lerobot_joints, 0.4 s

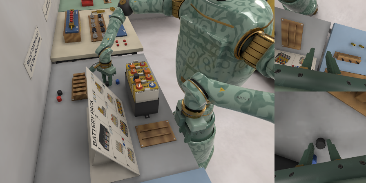R joints 86 48 -114 91 -118 70 -2, 472 -298 25, 1 0 -100, 49 -87 0, 36. L joints 119 70 -118 129 121 -96 77, 364 301 216, 0 0 -100, 17 99 0, 32. Torso joints 354. Base. Camera 675 588 772, -30 -67 -68, -91 40 1
{"right_j1.pos": 86.3, "right_j2.pos": 48.5, "right_j3.pos": -113.6, "right_j4.pos": 91.5, "right_j5.pos": -118.0, "right_j6.pos": 69.5, "right_j7.pos": -1.6, "right_grip.pos": 33, "left_j1.pos": 118.9, "left_j2.pos": 69.6, "left_j3.pos": -118.0, "left_j4.pos": 129.3, "left_j5.pos": 120.6, "left_j6.pos": -95.7, "left_j7.pos": 76.9, "left_grip.pos": 29, "t1.pos": 354.3, "forward.pos": 0.0, "left.pos": 0.0, "turn_left.pos": 0.0}

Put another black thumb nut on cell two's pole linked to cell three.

{"right_j1.pos": 86.2, "right_j2.pos": 48.3, "right_j3.pos": -113.5, "right_j4.pos": 91.3, "right_j5.pos": -118.0, "right_j6.pos": 69.5, "right_j7.pos": -1.7, "right_grip.pos": 0, "left_j1.pos": 118.9, "left_j2.pos": 69.6, "left_j3.pos": -118.0, "left_j4.pos": 129.3, "left_j5.pos": 120.6, "left_j6.pos": -95.7, "left_j7.pos": 76.9, "left_grip.pos": 29, "t1.pos": 354.3, "forward.pos": 0.0, "left.pos": 0.0, "turn_left.pos": 0.0}
